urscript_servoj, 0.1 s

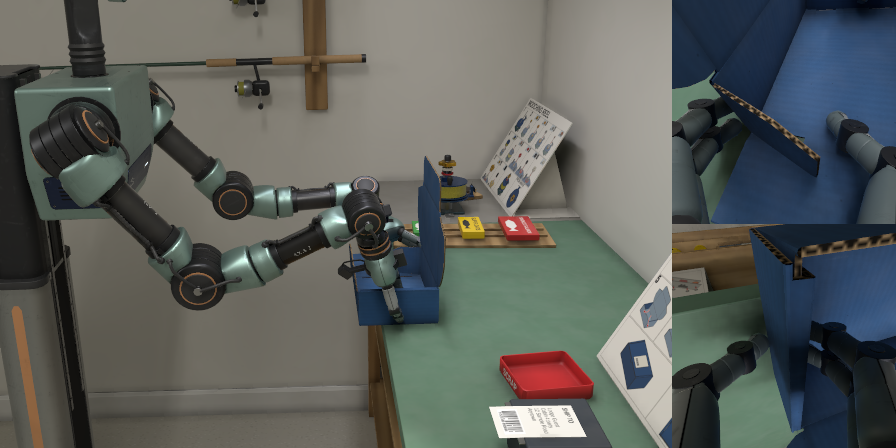R joints 30 -8 85 8 -97 -82, 623 -119 33, 29 27 -92, 1 96 29, 25, tips 0 -22 145, 12 20 146, -12 20 146. L joints 35 7 57 64 -76 -2, 669 111 25, 32 -80 -50, -95 -25 -20, 73, tips 0 45 145, 12 -45 146, -12 -44 147. Torso joints 713. Base. Camera 457 -1492 664, 3 95 -31, 100 -4 -2
servoj([0.5238, -0.1460, 1.4803, 0.1333, -1.6863, -1.4266]) # right
rq_move(205) # right
set_thumb([0.000, -0.022, 0.145]) # right
set_index([0.012, 0.020, 0.146]) # right
set_middle([-0.012, 0.020, 0.146]) # right
servoj([0.6120, 0.1203, 0.9992, 1.1130, -1.3232, -0.0406]) # left
rq_move(108) # left
set_thumb([0.000, 0.045, 0.145]) # left
set_index([0.012, -0.045, 0.146]) # left
set_middle([-0.012, -0.044, 0.147]) # left
set_torso([0.713])
set_base([0.000, 0.000, 0.0000])

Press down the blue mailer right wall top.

servoj([0.5260, -0.1432, 1.4800, 0.1357, -1.6893, -1.4262]) # right
rq_move(204) # right
set_thumb([0.000, -0.022, 0.146]) # right
set_middle([-0.012, 0.020, 0.147]) # right
servoj([0.6108, 0.1209, 0.9880, 1.1022, -1.3121, -0.0578]) # left
rq_move(111) # left
set_thumb([0.000, 0.044, 0.145]) # left
set_index([0.012, -0.045, 0.147]) # left
set_base([0.000, 0.000, -0.0004])
